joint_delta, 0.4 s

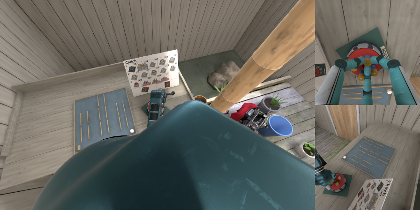R joints 58 13 87 -7 -60 -169, 304 -384 98, 0 0 -100, -37 93 0, 16, tips 0 -16 152, 14 8 151, -14 8 152. Torso joints 830. Base. Head -53 63. Camera 69 -51 885, 28 -36 -89, -79 -61 0

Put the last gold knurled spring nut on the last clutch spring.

R492502491461499560485t500508496i490495495m510495495 E501500
